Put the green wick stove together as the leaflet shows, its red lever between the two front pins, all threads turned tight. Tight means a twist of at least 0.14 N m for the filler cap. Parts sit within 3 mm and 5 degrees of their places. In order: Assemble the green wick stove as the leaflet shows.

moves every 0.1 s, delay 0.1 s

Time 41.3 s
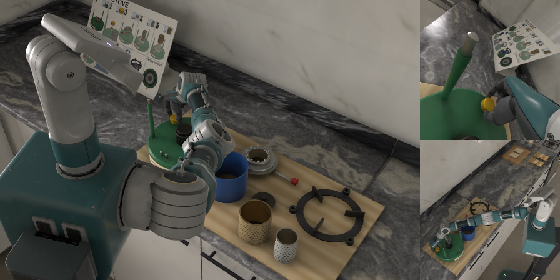C543 R471767566499600500451500587015t512525625i518566625m507545569r490542562l479541556e499704466

Rt501498499i498503500
Rt500496499i500505500
Rt498497500i502503500
Rt492499500i508501500
R499500498t486504500i514496500
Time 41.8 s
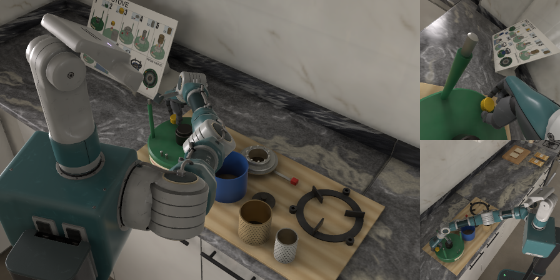C543 R471767566499600500451500587021t514522624i515571625m507545569r490542562l479541556e499704466

Rt484508500i516492500
Rt489509500i510491500
Rt499511500i502490499
Rt507513499i494488497
Rt510513499i492488496
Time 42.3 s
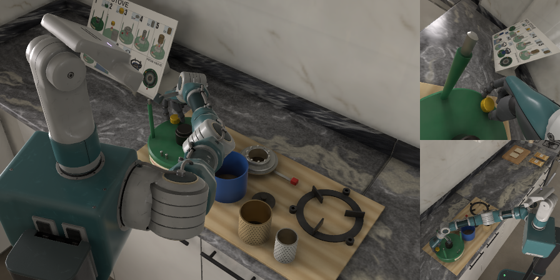C543 R471767566499600500451500587008t496530625i532561626m507545569r490542562l479541556e499704466

Rt511508500i493491497
Rt511507500i494491497
Rt512507499i494492497
Rt513508498i494492496
Rt513509497i493492496
